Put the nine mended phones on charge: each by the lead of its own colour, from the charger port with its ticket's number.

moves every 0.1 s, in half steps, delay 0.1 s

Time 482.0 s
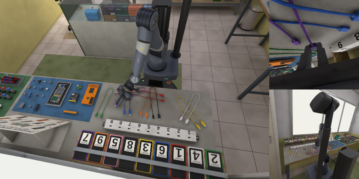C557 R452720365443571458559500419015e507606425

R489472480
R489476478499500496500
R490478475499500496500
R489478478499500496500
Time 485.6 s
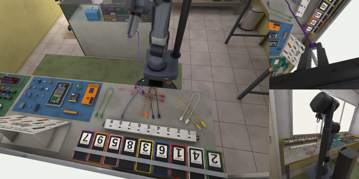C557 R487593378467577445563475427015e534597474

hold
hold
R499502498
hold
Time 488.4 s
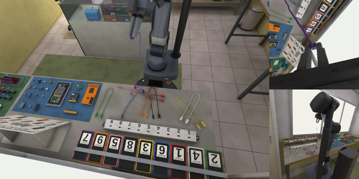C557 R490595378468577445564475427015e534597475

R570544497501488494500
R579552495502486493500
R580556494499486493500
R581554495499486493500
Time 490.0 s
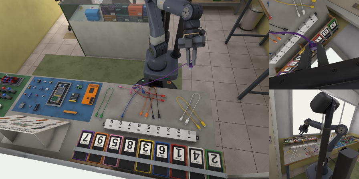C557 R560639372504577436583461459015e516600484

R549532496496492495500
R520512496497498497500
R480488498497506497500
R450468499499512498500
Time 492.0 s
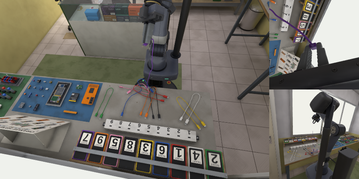C557 R501597371476566429553448433015e535599485

R419448499492516499500
R418448500490516498500
R419448499490518498500
R419446499492516499500
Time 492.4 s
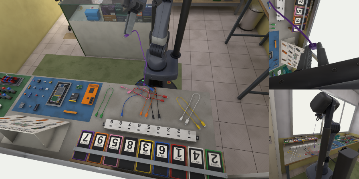C557 R483585371468563429543443430015e536597475

R428452500492514499500
R439462501492512499500
R459474500493510501500
R473484499496506501500
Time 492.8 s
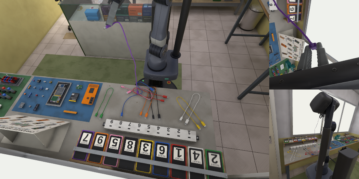C557 R468575371462559429536438430015e531596465

R487492500
hold
hold
hold
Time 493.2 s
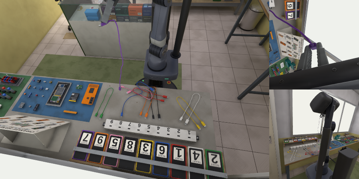C557 R466573371460558429535437430015e530596462

hold
hold
hold
hold
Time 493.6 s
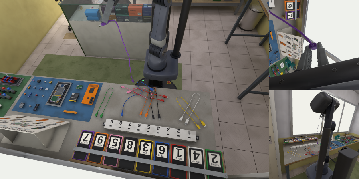C557 R466573371460558429535437430015e530596462

hold
hold
hold
hold
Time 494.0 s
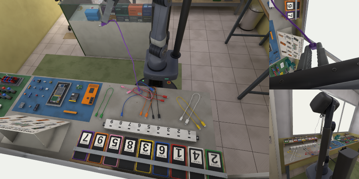C557 R466573371460558429535437430015e530596462

hold
hold
hold
hold
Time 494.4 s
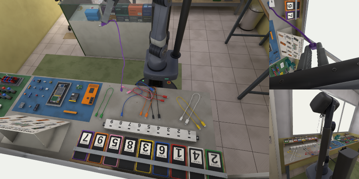C557 R466573371460558429535437430015e530596462

hold
hold
hold
hold
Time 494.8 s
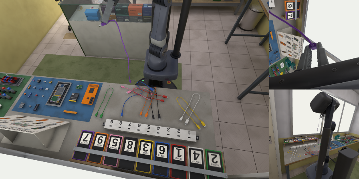C557 R466573371460558429535437430015e530596462

hold
hold
hold
hold
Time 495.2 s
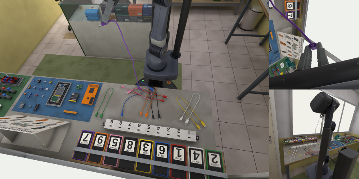C557 R466573371460558429535437430015e530596462

hold
hold
hold
hold
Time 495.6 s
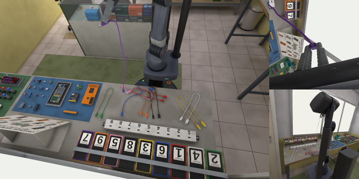C557 R466573371460558429535437430015e530596462

hold
hold
hold
hold
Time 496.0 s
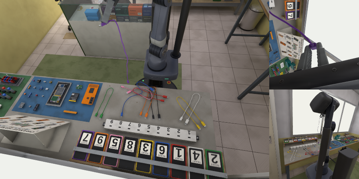C557 R466573371460558429535437430015e530596462

hold
hold
hold
hold
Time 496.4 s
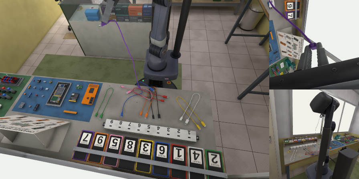C557 R466573371460558429535437430015e530596462

hold
hold
hold
hold
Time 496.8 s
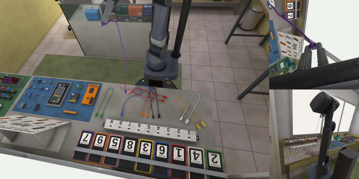C557 R466573371460558429535437430015e530596462

hold
hold
hold
hold
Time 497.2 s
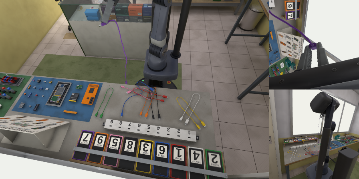C557 R466573371460558429535437430015e530596462

hold
hold
hold
hold
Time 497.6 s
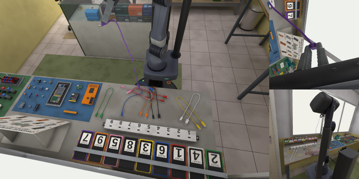C557 R466573371460558429535437430015e530596462

hold
hold
hold
hold
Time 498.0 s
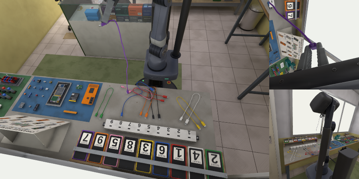C557 R466573371460558429535437430015e530596462

hold
R494510499502500499500
R485520497
R471536493506498498500
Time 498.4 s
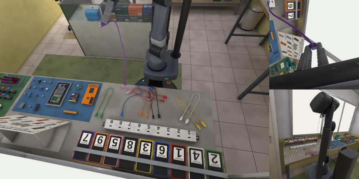C557 R465574371461558429535438430015e530596462

R461548490507496496500
R452562485509494495500
R445572486509494495500
R443574487511496494500
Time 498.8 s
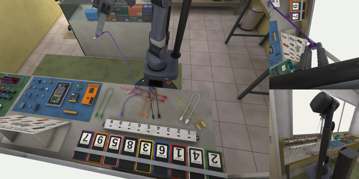C557 R456585368465563431535441428015e527596459

R445574486512496495500
R459576487509494495500
R474580490507492496500
R498586494506492495500
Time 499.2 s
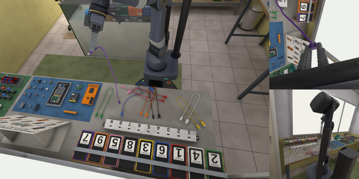C557 R446601366470570435536445425015e522596455

R519592498506492495500
R537598501505492496500
R545606502502490496500
R552610501502492493500
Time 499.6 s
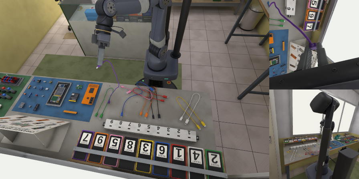C557 R451622365477573435539446425015e525596458

R554614497501494489500
R555612488499504483500
R559612477496516473500
R562606465494528461500
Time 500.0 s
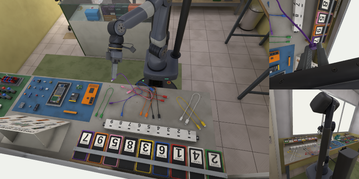C557 R463646363484574435533442426015e530596462

R561600455492538452500
R563600448491546445500
R559596446492550442500
R543582449492552442500
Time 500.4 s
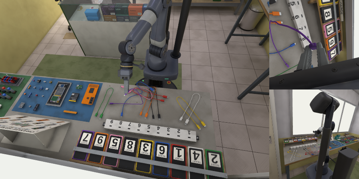C557 R477668353492575434487433426015e527596459

R528568452493558441500
R509550457493562441500
R491538458492568439500
R478528461490570441500
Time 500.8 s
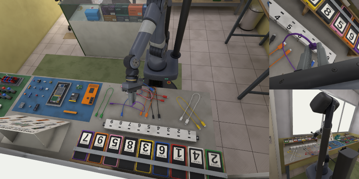C557 R481681342494574433431448449015e521597448

R474526462489570442500
R477532462490562446500
R480544462490554454500
R483560460492540465500
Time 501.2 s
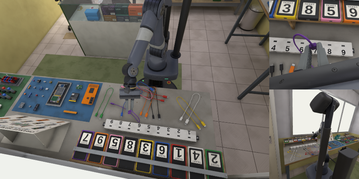C557 R476688334491572431402482494015e516599438

R487572462494526477500
R492578465497516487500
R494578471499510493500
R496564480499506496500
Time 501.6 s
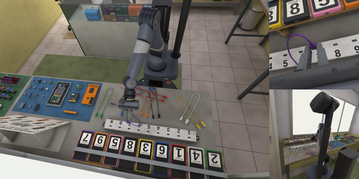C557 R474704325489571431401498513015e510605424

R497550487
R498530494
R500518497
hold
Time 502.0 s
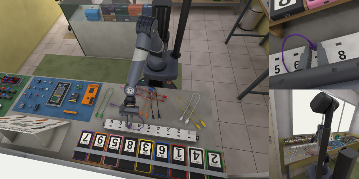C557 R473713323489571431401499515015e507610416

hold
R500502503
hold
hold
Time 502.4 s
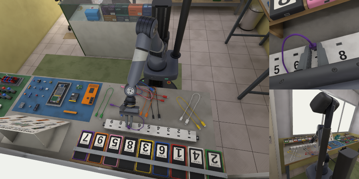C557 R473713322489571430401499515015e506611416

hold
hold
R500500503499500498500
R501500504
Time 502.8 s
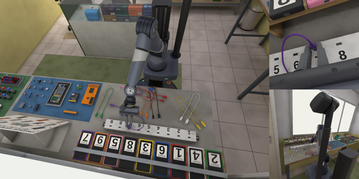C557 R473713322489571430401499515015e506611416

hold
hold
hold
R498506501
R498508501
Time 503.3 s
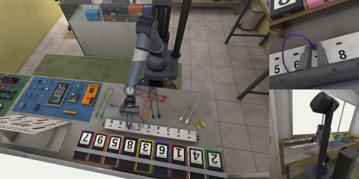C557 R473713323489571430401500515015e506611416

R498508501
R498508501
R498512501
R500514503
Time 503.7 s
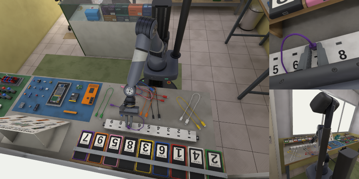C557 R473715323490571430401500515015e506611415

R500518500
R500526500
R499528498
R499530498
